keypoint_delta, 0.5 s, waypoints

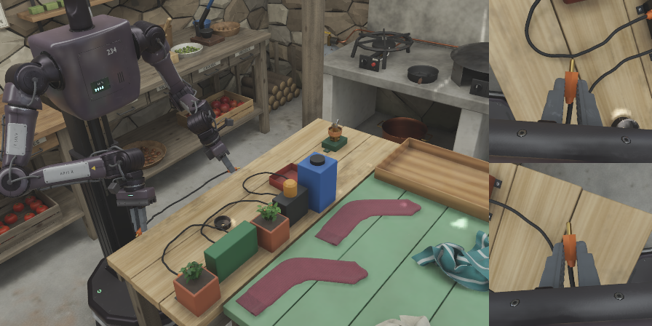R -383 898 1047, 5 91 -41, -94 18 28, 13. L -115 897 1339, 42 91 -2, 35 -18 -92, 13. Base. Camera 1014, -4 55 84, 100 7 0

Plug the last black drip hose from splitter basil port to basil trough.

R570483471518506527540498499 L533481427470508479501500458 B500500500
